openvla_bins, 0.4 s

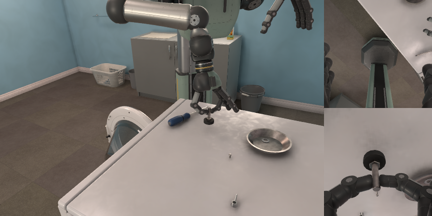R 167 19 806, 18 96 23, 96 -22 19, 4, tips 0 -14 129, 23 82 144, 0 8 130, -23 85 143. L 405 -269 772, 6 89 46, -97 16 -18, 126, tips 0 76 145, 23 -74 147, 0 -74 147, -23 -74 147. Camera 472, -6 -89 -46

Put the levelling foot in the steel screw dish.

155 130 107 128 128 128 0 128 128 128 128 127 128 128 128 128 128 127 128 128 128 128 128 128 128 255 128 128 128 128 128 128 128 128 128 128 128 128
